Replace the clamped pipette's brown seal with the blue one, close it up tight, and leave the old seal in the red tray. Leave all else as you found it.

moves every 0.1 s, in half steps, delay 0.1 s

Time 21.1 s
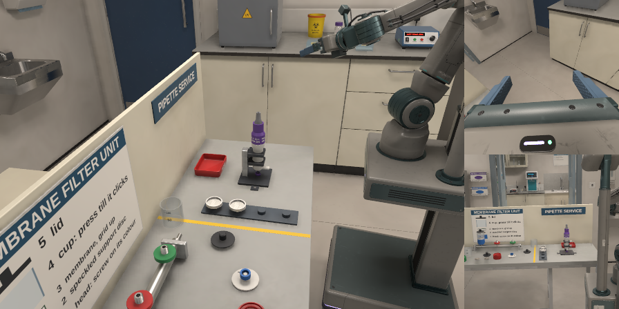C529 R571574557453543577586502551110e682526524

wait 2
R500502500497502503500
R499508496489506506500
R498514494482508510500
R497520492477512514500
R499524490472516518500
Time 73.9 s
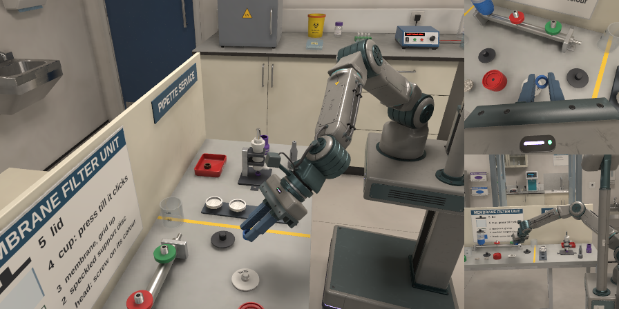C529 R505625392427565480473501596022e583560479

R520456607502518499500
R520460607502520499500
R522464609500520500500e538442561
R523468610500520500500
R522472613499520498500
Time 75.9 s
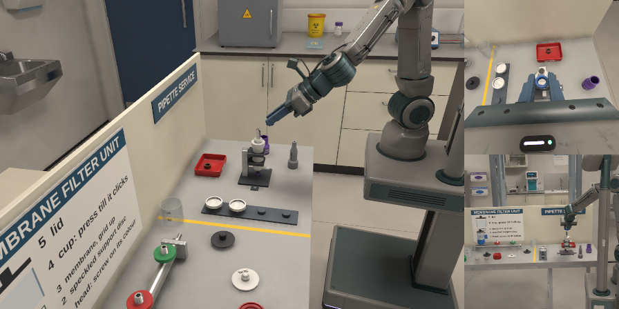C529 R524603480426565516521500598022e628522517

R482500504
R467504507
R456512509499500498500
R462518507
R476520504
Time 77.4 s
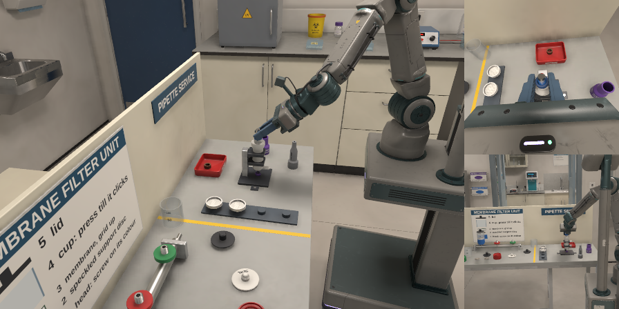C529 R516615482424564515520500598022e615526516

R501518502
R500512500
R500504500
R500498500498500494522
hold
hold
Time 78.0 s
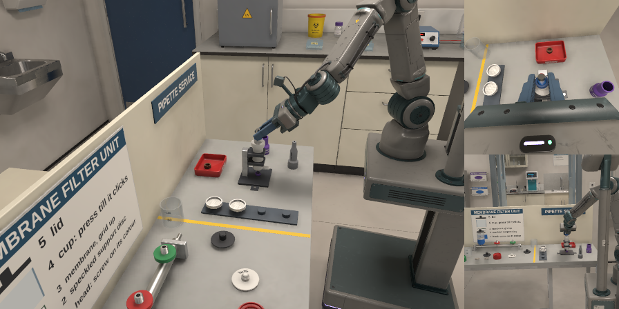C529 R516615482426566515520500598027e615526516

hold
R500496500
R500480500
R501460502
R508444504501500496500
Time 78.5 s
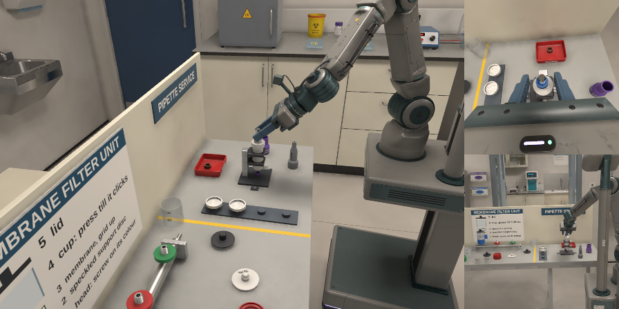C529 R516614482427566515520501598044e616525517

R516442509500500487503
R539462522497498472500
R564492537495494460503
R578518541493492449500
R579538540493492443504
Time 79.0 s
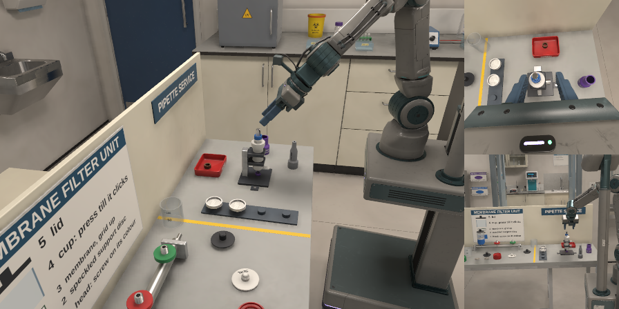C529 R523604486439578512519499598050e627522520

R576552535492492439500
R575558533492490439500
R570566531493492441500
R560572528494492447500
R538566519495494461500
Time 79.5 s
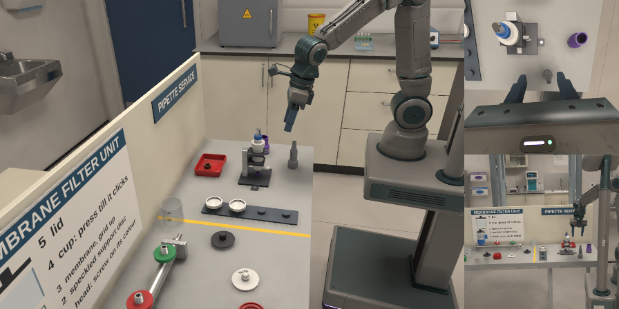C529 R542616494482598503511499599054e626522524

R520550510497498478500
R508528504499500492500
hold
hold
hold
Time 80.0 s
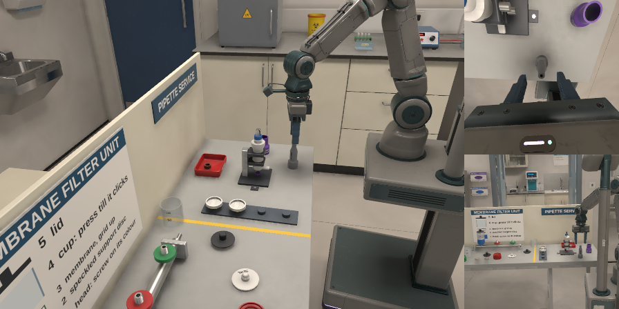C529 R547627496500600500508500600054e617525527

R500518500
R500540500500500500496
R502564499
R501576497
R502574499
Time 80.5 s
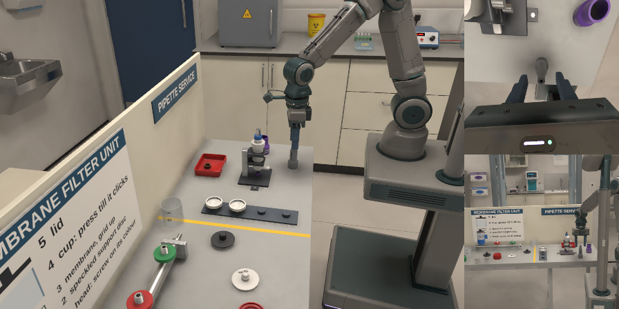C529 R547634496500600500509500600050e613526527

R500564500500500500496
R500548500
R500534500
R500518500
hold
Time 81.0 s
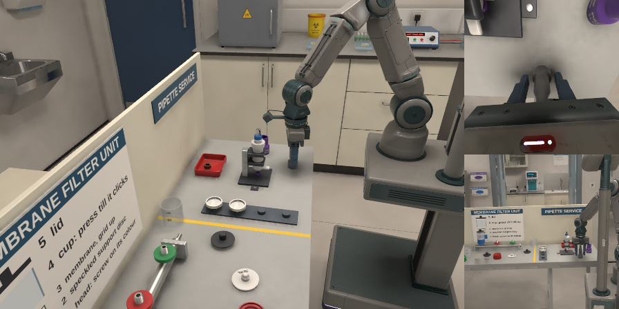C529 R547648496500600500509500600046e604531528

hold
R500500500500500500460
R500500500500500500460
R500500500500500500460
R500500500500500500490
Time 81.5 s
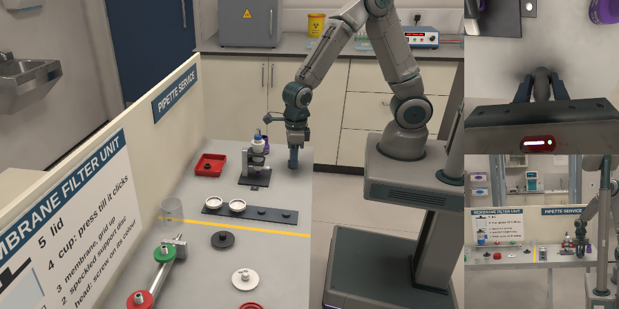C529 R547649496500600500508500600032e603531528

R500500500500500500490
R500500500500500500490
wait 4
R500478500
R497456499500496500500
R488426496500492500500
R477408489500486500500
R464396483500482500500
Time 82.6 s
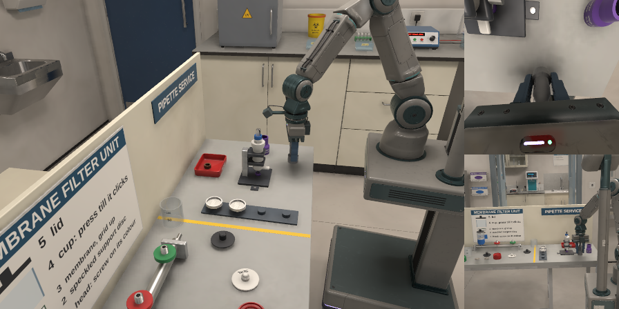C529 R547641496500600500506500600032e607529528

R454394476500478500500
R444400473500474500500
R438404468500474500500
R435408465500474500500
R431414465500476500500
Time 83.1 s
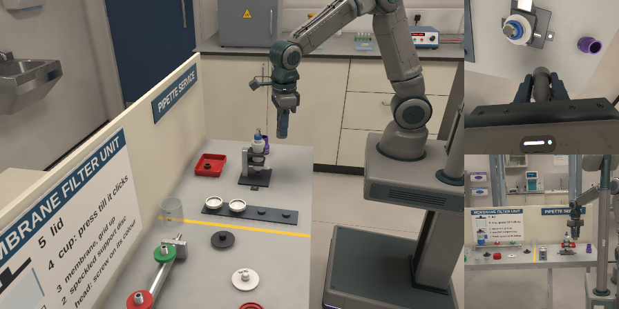C529 R535616490500600500486500599032e608528528

R431432465500480500500
R433452466500484500500
R451484475500490500500
R471508484500494500500
R489514493
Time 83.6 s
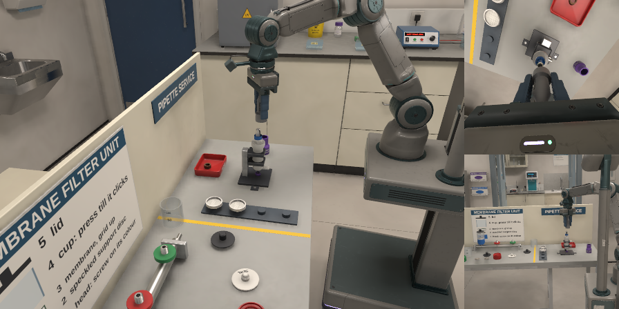C529 R519600482500600500471500596032e595536525

hold
hold
hold
R501514502500496500500
R501530502500492500500
R501542502500490500500
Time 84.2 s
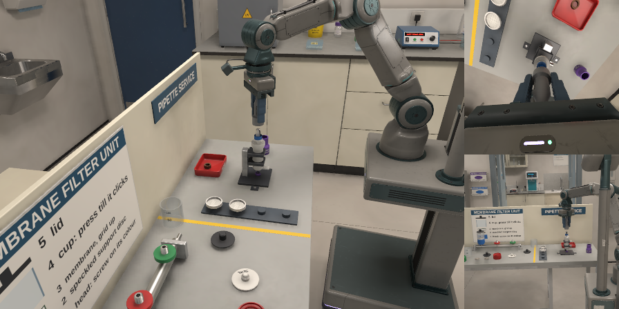C529 R518603481500600500469500595032e593537525

R500544500500492500500
R502540499500494500500
R500534500500496500500
R500528500
R500524500
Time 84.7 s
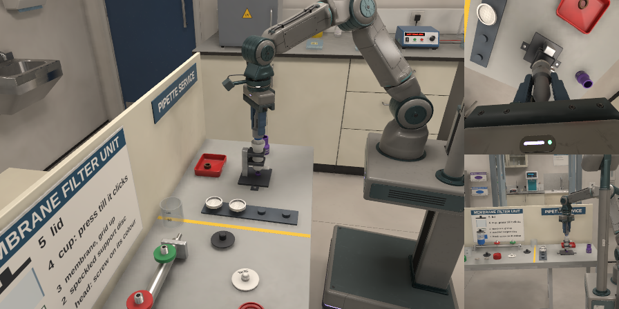C529 R518612481500600500463500593032e591538526

R500514500
R501506502
hold
hold
R500506500500532500500
R498508501500566500500
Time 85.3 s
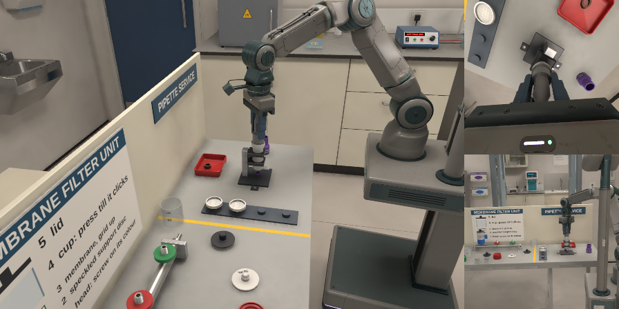C529 R518615481500600500463500593032e590539526

R498508501500596500500
R498508501500612500500
R498508501502620499500
R498508501502622499500
R499506503502622499500
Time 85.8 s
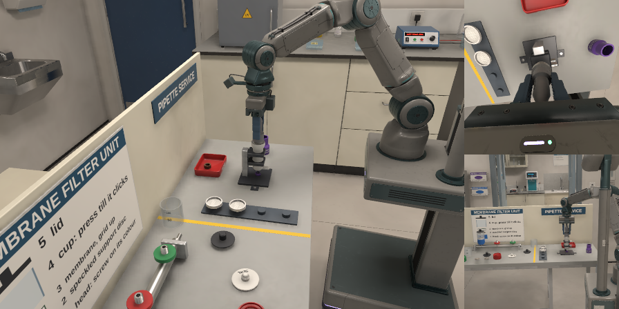C529 R518615481500600500539500592032e593537522

R499506503502622499500
R499506503502622499500
R501506502502622499500
R501506502502622499500
R501506502501622497500
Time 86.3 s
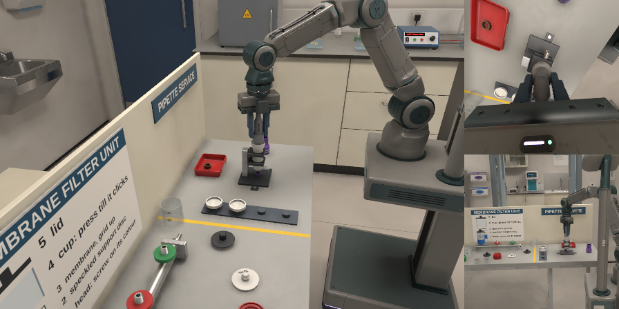C529 R518615481499600500599501513032e595536516

R501506502501622497500
R501506502501624497500
R501506502501624497500
R501506502502622499500
R501506502500622500500
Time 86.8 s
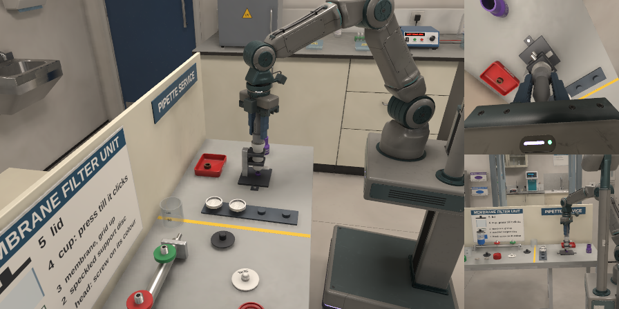C529 R518615481499600500561500421032e597535511

R501506502500622500500
R501504502500622500500
R501504502500622500500e505502471
R501504502500622500500
R501504502500622500500
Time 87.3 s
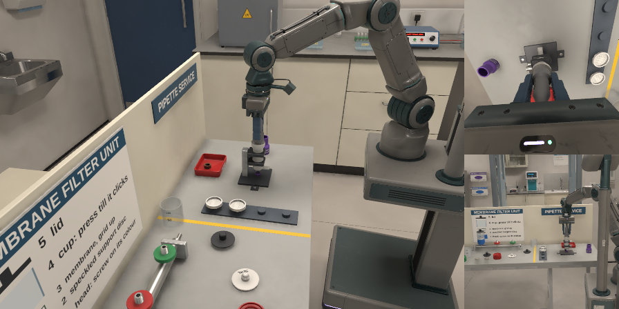C529 R518616481500600500463500407032e599535505

R501504502500622500500
R501504502500622500500
R501504502500622500500
R501504502500624500500
R501502502500624500500
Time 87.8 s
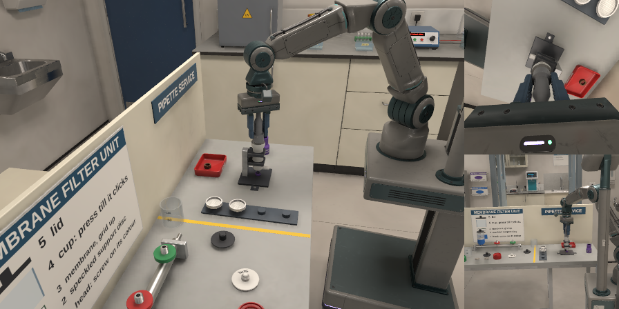C529 R518616481500600500401500484032e600536499

R501502502501622502500
R501502502503622501500
R501502502502620499500
R501502502503608501500
R501502502503590501500
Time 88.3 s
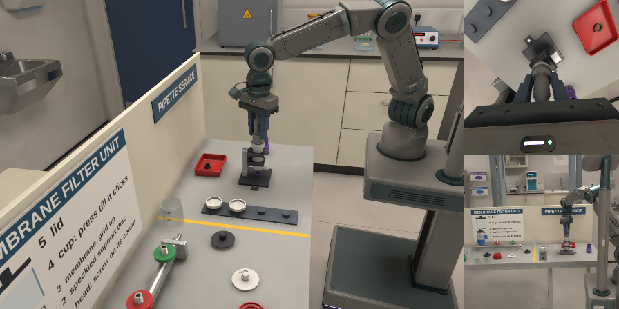C529 R518616481500600499436501577032e602537494

R501502502500556500500
hold
hold
hold
R501502502502502499514
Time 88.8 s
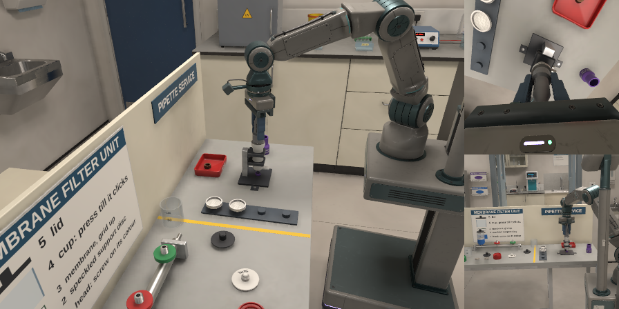C529 R518616481500600499474501596032e602538491

hold
hold
R500498500
R500498500500482500500
R500500500500450500500
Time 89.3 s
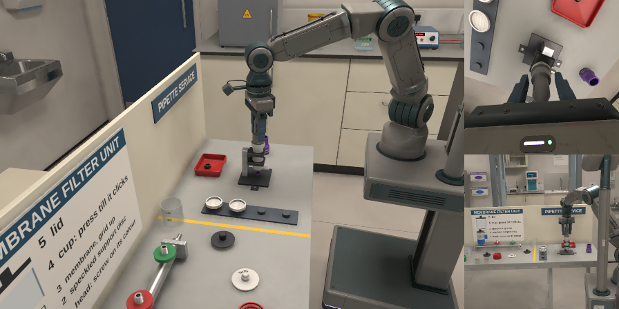C529 R518616481500600500474500597046e602538491

R498500501500418500500
R498500501498396501500
R500498500497386499500
R503500501499382498500
R500500500500380500500
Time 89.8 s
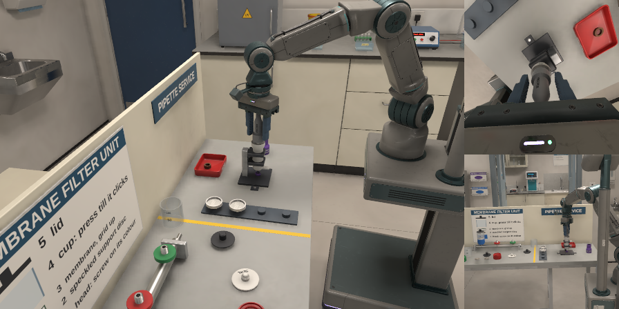C529 R518616481500600500419500558046e601537495

R500500500500380500500
R500498500500380500500
R500500500499380498500e495498516
R500500500499380498500
R500500500499380498500
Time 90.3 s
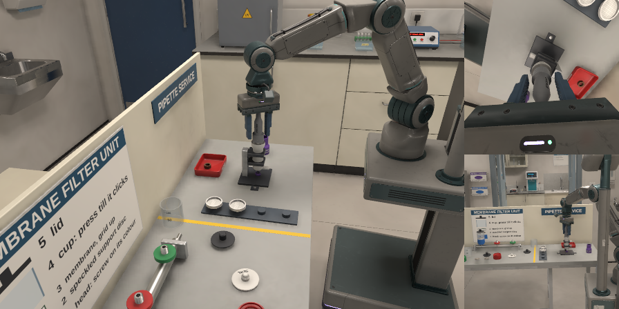C529 R518616481500600500409500460046e600536501

R500500500500378500500
R500500500500378500500
R500500500499380498500
R500500500499380498500
R500500500497380499500
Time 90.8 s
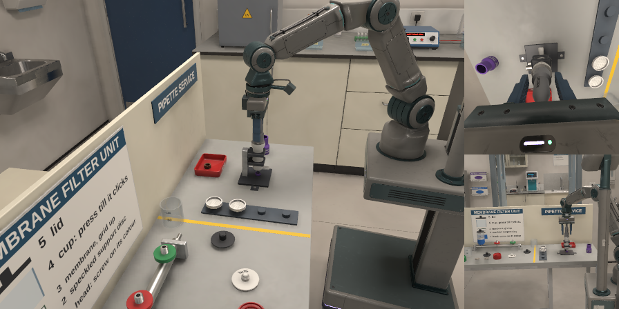C529 R518616481500600500489500401046e598535506

R500500500498380501500
R501500502500380500500
R500500500500380500500
R500500500500380500500
R500500500500380500500
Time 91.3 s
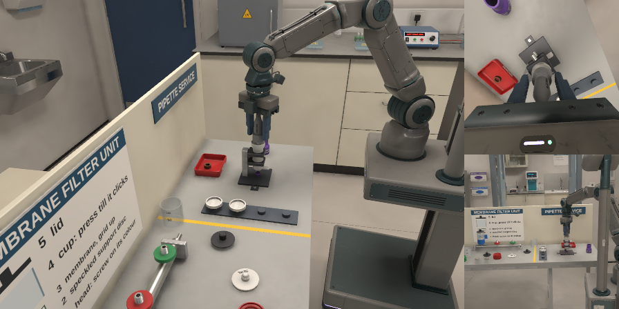C529 R518616481500600500580500440046e596535512

R501500502500380500500
R500500500500380500500e495502516
R501498502498380501500
R502498499500380500500
R500500500500380500500
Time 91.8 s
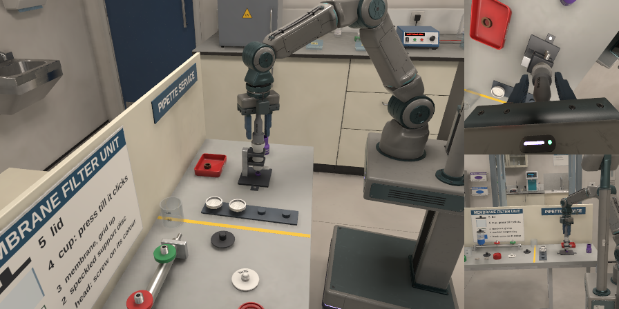C529 R518616481500600500592500539046e595536517

R500500500500380500500
R500500500499380498500
R501500502499380498500
R498500501498386501500
R500500500498400501500
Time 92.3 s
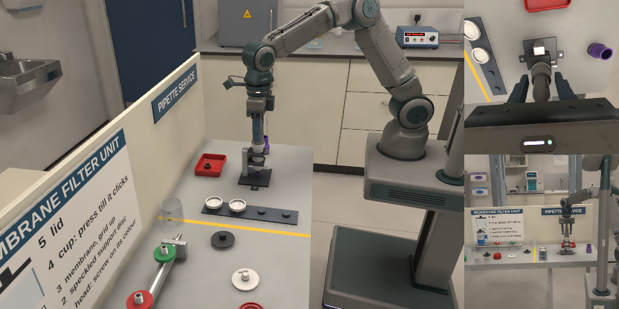C529 R518616481500600500514500599046e592538523

R500500500500428500500
R500500500500464500500
R500498500500490500460
R502498499500500500460
R500500500500500500460
